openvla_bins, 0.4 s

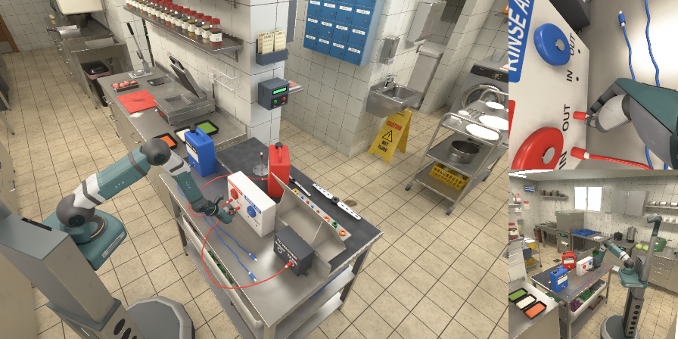R -106 214 1424, 42 -22 88, 38 92 4, 0, tips 12 38 124, 16 55 126, 6 44 63. Base. Camera 1138, 1 -77 -64

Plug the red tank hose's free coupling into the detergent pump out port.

120 135 122 126 129 127 0 128 128 128 128 128 128 128 128 128 128 128 128
